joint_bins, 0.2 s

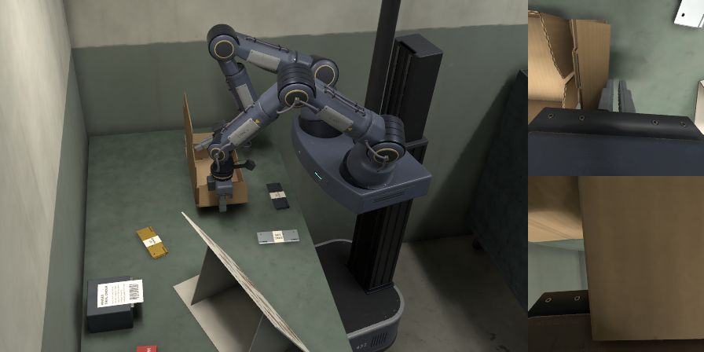R joints 8 65 -20 132 -2 -85 -2, 454 -300 58, 88 -21 -44, 23 97 0, 2. L joints -25 61 -6 89 -23 40 28, 486 19 60, 0 1 -100, 21 98 1, 7. Torso joints 577. Base. Camera 977 1318 1307, -34 -70 -63, -91 41 4

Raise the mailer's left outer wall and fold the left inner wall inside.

128 128 128 128 128 128 128 0 124 124 129 128 129 133 130 98 128 128 128 128
